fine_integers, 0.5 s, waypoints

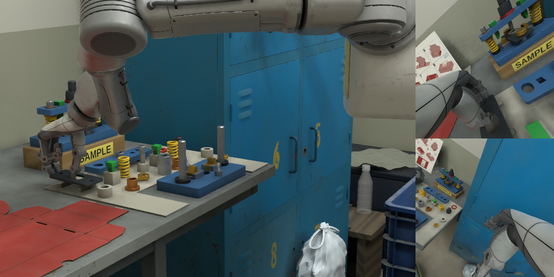R 287 -456 311, -10 12 -99, 94 -31 -14, 104, tips 9 -10 133, 25 112 135, 7 113 135, -11 113 131. L 718 2 32, 7 -2 -100, -96 26 -7, 31, tips 15 -26 134, 25 -73 135, 7 -73 135, -11 -45 62. Camera 89 1317 466, 22 -94 -25, -97 -23 -1
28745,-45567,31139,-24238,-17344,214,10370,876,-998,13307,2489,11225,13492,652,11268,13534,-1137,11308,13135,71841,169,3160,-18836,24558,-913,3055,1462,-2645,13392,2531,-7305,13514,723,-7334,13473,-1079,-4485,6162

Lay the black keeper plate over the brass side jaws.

28768,-45571,31194,-24236,-17346,213,10370,877,-993,13308,2491,11221,13493,654,11266,13535,-1140,11305,13136,71387,-13,5106,-18842,24573,-879,1561,1667,-5312,12570,2446,-6063,13132,648,-6087,13015,-1079,-4704,6033
